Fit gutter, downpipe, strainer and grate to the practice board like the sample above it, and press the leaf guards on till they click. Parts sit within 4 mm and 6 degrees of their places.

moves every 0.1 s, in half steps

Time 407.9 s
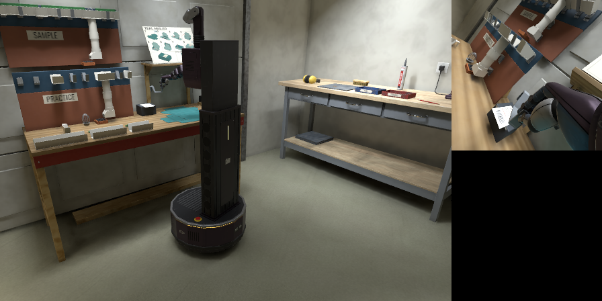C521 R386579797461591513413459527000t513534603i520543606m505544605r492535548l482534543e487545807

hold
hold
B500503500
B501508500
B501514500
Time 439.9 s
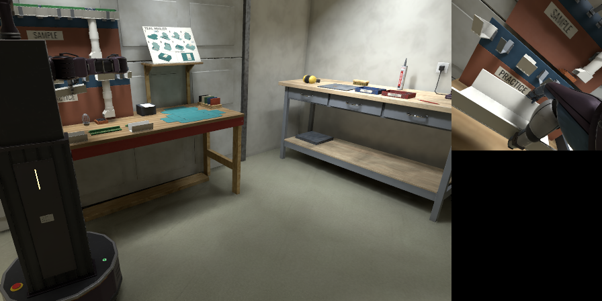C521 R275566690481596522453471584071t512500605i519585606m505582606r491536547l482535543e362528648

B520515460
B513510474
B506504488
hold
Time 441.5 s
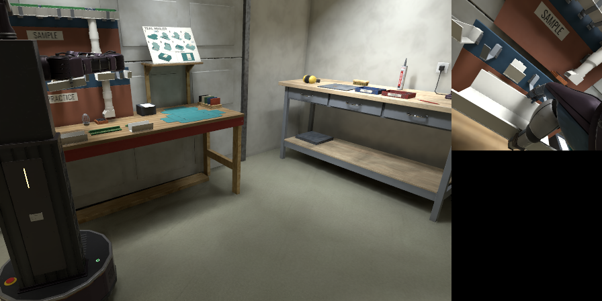C521 R271554693481595523456471585071t511499605i520584606m505581606r491536547l482535543e356524650

R422430500500490503500
R417434506500490503500e428462524
R413440514500490503500e422464522
R410450519501490501500e420472517
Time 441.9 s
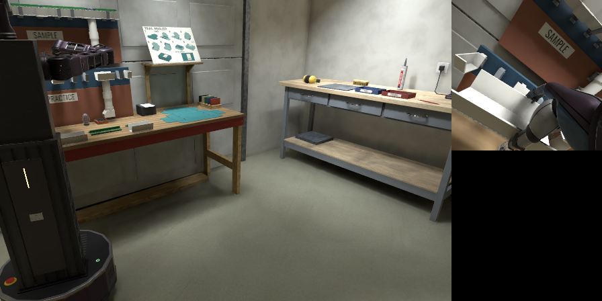C521 R254541695479595521451470582071t511499605i520584606m505581606r491536547l482535543e341516655

R408460525501490501500e416478513
R408472531501492501500
R416484535501492501500
R427496537503494503500
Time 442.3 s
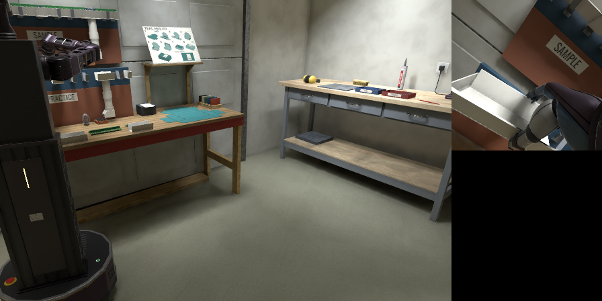C521 R234534702477595520445470578071t511499605i520584606m505581606r491536547l482535543e322513657

R441512536
R462518528501498501500
R478516518t503529500m500477497
R491510510501500501500
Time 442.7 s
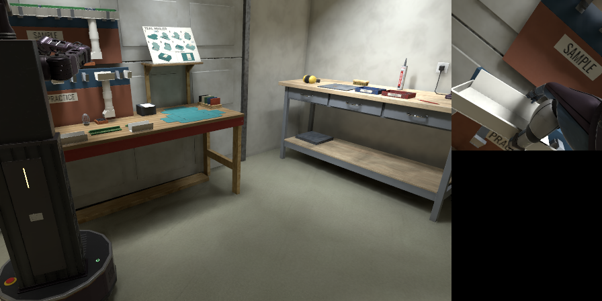C521 R225537708476595520444470577071t511499605i520584606m505581606r491536547l482535543e312515657

R496506504
hold
hold
hold
hold
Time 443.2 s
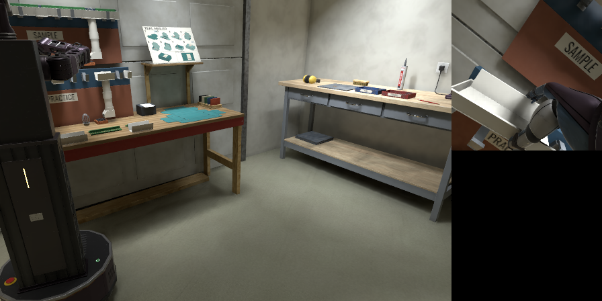C521 R225538709475595520444469577071t512499605i520584606m505581606r491536547l482535543e311516657

hold
R500498494
hold
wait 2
R498510496495502512500
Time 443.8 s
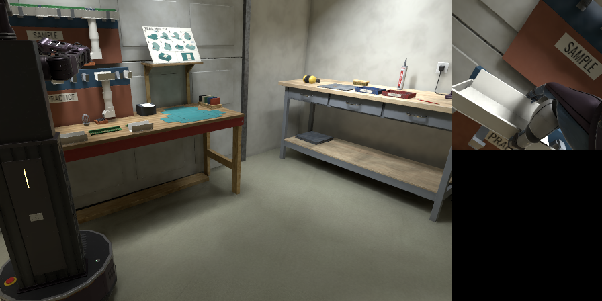C521 R225538709475595520444469577071t512499605i520584606m505581606r491536547l482535543e311516657

R497524495490504520500
R496534496492504515500
R496536496
R494534492e501514501
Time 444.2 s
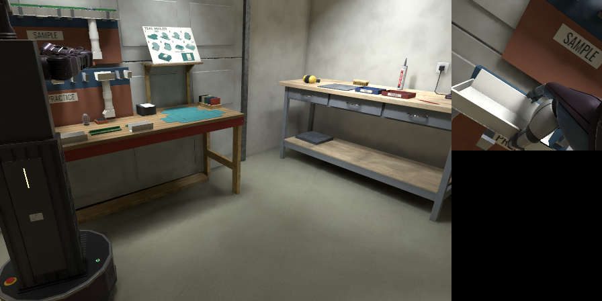C521 R224545708467593516449468580071t512499605i520584606m505581606r491536547l482535543e313521658

R494530492e503510500
R494524492
R493518493
R493508493
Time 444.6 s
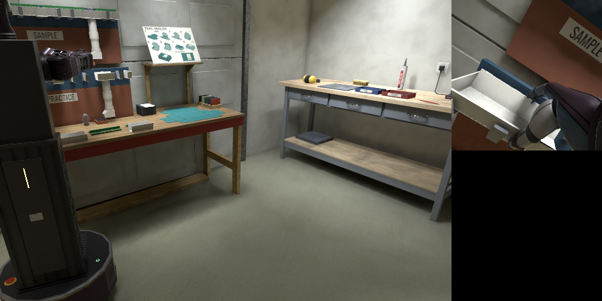C521 R223550707467593516449468580071t512499605i520584606m505581606r491536547l482535543e313524658

R493506493
R497506495
R498508496
R500506497
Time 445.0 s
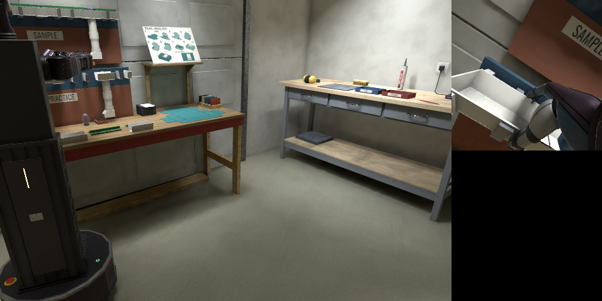C521 R222552707467593516449468580071t512499605i520584606m505581606r491536547l482535543e312525658

R501504499
hold
hold
Rt500504502i499497501m500497501
Rt497485496i501508498m501513499
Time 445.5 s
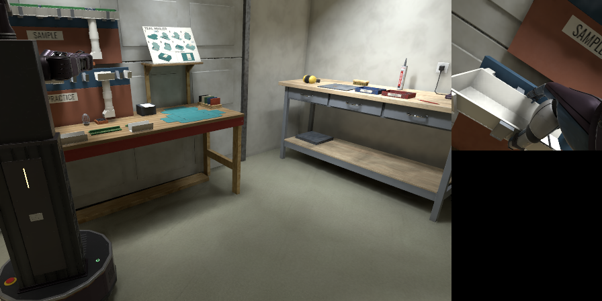C521 R223553707467593516449468580073t511498605i520585606m505582606r491536547l482535543e313525658

Rt496478492i501510497m501516497
Rt496479489i501510496m501516496
Rt498486492i500505498m500507498
Rt500496498i498499500m498498501
